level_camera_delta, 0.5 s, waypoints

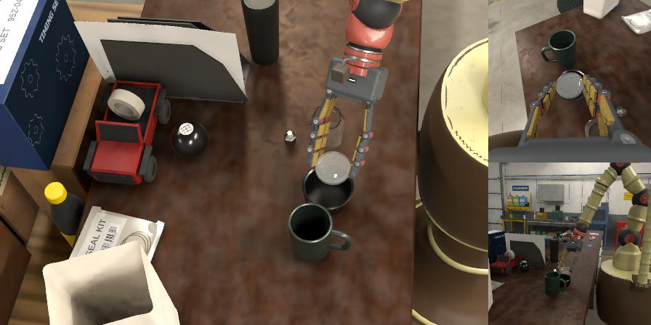R 69 1065 621, -26 71 -65, -87 11 47, 61. Camera 1149, -8 86 50, 100 9 0

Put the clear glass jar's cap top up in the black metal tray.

R499528482500500500510
